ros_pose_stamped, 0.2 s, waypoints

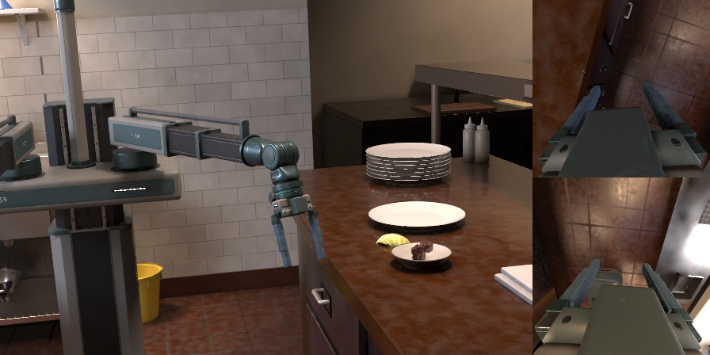R 794 -170 991, 0 0 -100, 0 -100 0, 80. L 710 552 1005, 32 13 -94, 39 -92 1, 80. Camera 2242 264 1521, -97 13 -21, 15 99 -5
right_pose: {position: {x: 0.7936, y: -0.1699, z: 0.9909}, orientation: {x: 1.000, y: 0.000, z: -0.001, w: 0.000}}
right_gripper: {position: 0.0800}
left_pose: {position: {x: 0.7104, y: 0.5517, z: 1.0054}, orientation: {x: -0.965, y: -0.198, z: -0.172, w: 0.031}}
left_gripper: {position: 0.0800}

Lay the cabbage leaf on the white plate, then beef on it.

right_pose: {position: {x: 0.7936, y: -0.1700, z: 0.9907}, orientation: {x: 1.000, y: 0.000, z: -0.001, w: 0.000}}
left_pose: {position: {x: 0.6820, y: 0.6005, z: 1.0101}, orientation: {x: -0.953, y: -0.225, z: -0.195, w: 0.045}}
